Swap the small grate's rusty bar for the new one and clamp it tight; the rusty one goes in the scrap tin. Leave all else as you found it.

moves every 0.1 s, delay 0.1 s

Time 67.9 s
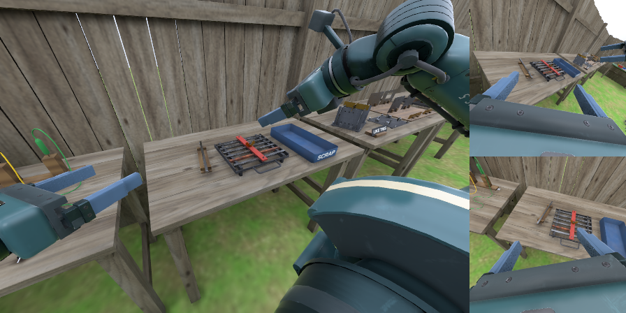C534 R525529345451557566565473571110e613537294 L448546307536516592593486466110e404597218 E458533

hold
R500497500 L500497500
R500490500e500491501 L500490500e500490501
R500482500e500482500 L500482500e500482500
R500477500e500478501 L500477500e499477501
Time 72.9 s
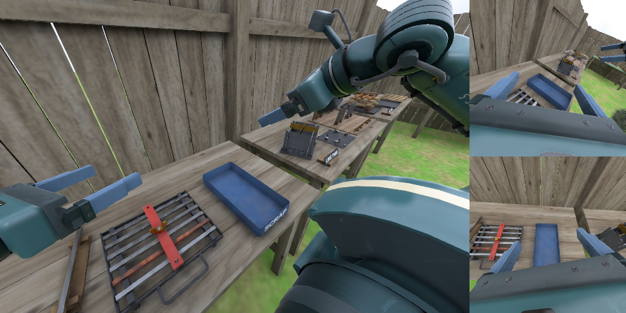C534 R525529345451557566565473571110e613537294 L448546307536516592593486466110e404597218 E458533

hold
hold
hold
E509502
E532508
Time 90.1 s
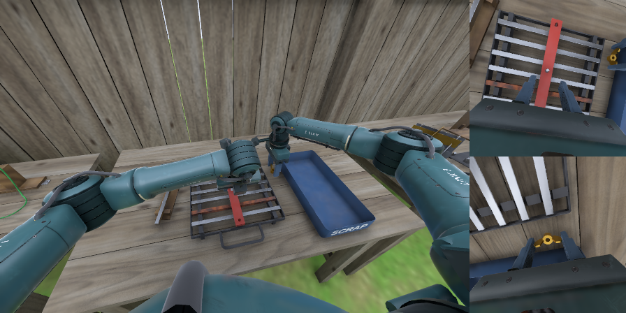C540 R540624372500600500480500598051e587555315 L499605338491590542598500521046e433565294 E487540

R499514500500500500515
R499506500 L500500500499500500500
R500501500
hold
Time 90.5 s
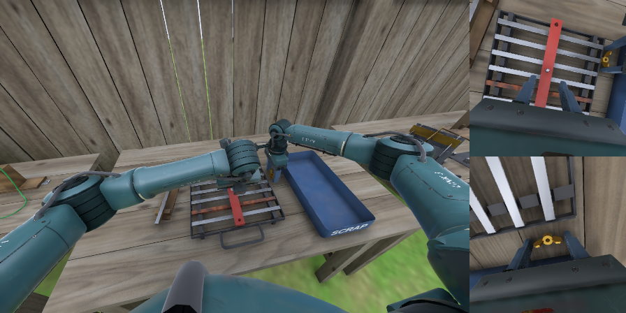C540 R540628373500600500480500598066e586557315 L499605338491591541598500521046e433565294 E487540

hold
hold
R500490500 L498508505
R500478500 L496517510
R500465500 L496523513500499500500
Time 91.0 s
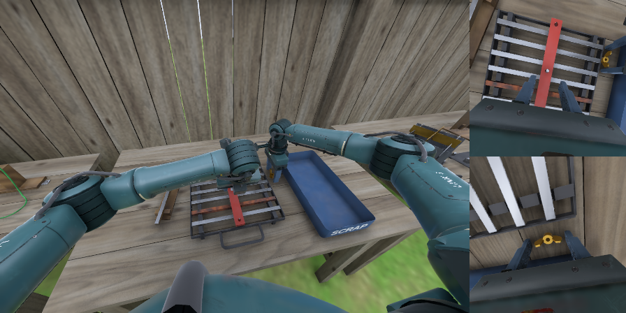C540 R540625373500600500480500598066e587555315 L499608339491591541598500521046e433566294 E487540

R500458500500500501460 L497525513
R500460499499500503500 L498521510
R501468495498500505500 L498515507500500500460
R503477490498500508500 L499508504500500500460
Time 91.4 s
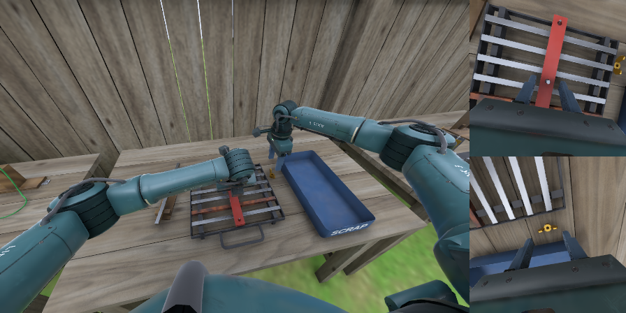C540 R540608372497600499479500598050e591549315 L497617344491591541598500521045e433569293 E487540

R506484485498500509500 L500502501501500500460
R508490479498501511500 L501500500501500500467
R510495473497501513500
R515498466496500516500
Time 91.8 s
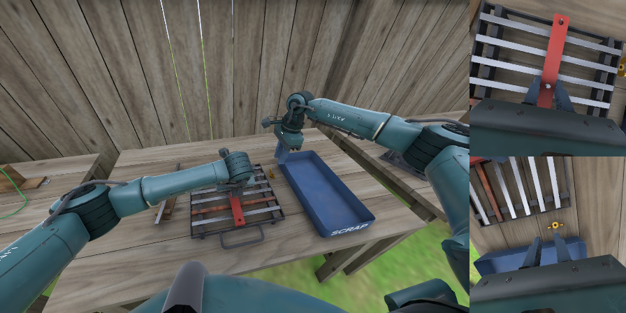C540 R543602364482598497480499598026e603549307 L497619345491591541598500521028e434569293 E487540

R517499462496500517500
R514499466497500514500
R510499475497500510500
R505500487498500505500
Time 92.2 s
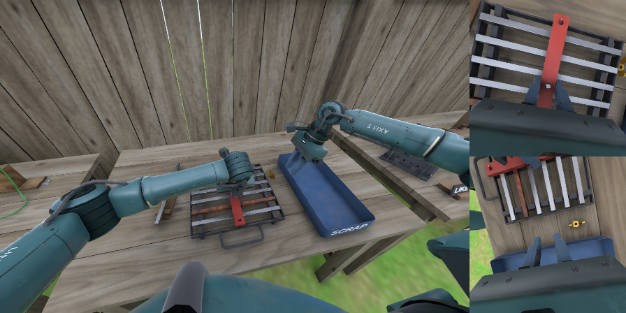C540 R549601350461592493480499598026e617549293 L497619345491591542598500521028e433569293 E487540

hold
hold
L500499500
R501500500
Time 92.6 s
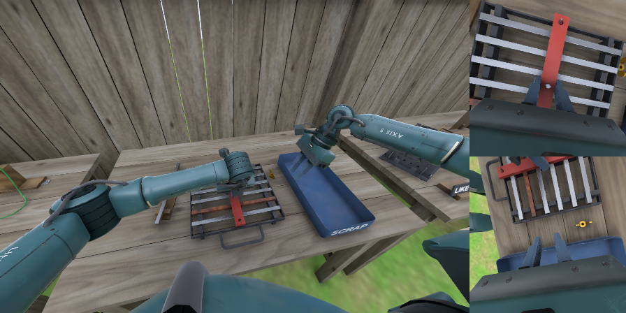C540 R550601348459591492480500598026e618549292 L497619345491591541598500521027e433569293 E487540

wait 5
L500498500
hold
hold
L500491500
R498500499 L500482499
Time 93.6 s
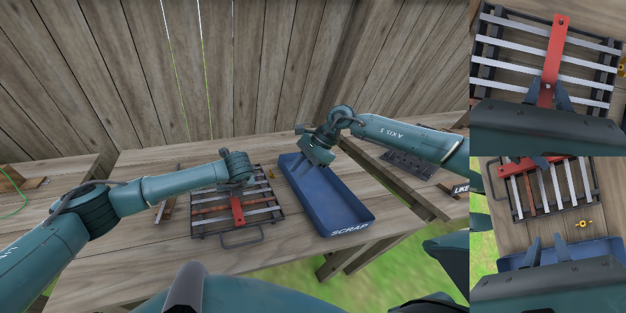C540 R550601348459591492481500598026e618549292 L497618345491591542598500521027e433569293 E487540

R490501496 L499473499
R479501491e496497506 L496468499
R465502485e493500509 L486470497
R453502480e488505514 L474478494
